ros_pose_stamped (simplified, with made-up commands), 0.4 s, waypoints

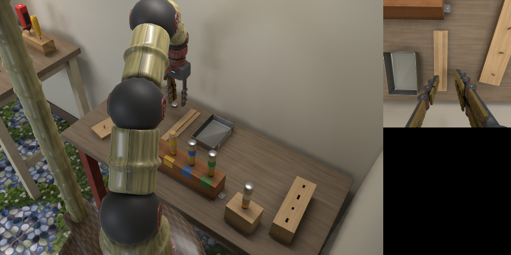R 535 478 930, -1 -1 -100, -30 95 -1, 38. Camera -124 -368 1871, 46 53 -72, 76 -65 1
pose: {position: {x: 0.5346, y: 0.4783, z: 0.9296}, orientation: {x: 0.153, y: -0.988, z: 0.005, w: 0.008}}
gripper: {position: 0.0379}

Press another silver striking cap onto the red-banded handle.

pose: {position: {x: 0.5850, y: 0.5679, z: 0.8622}, orientation: {x: 0.168, y: -0.986, z: 0.000, w: 0.000}}
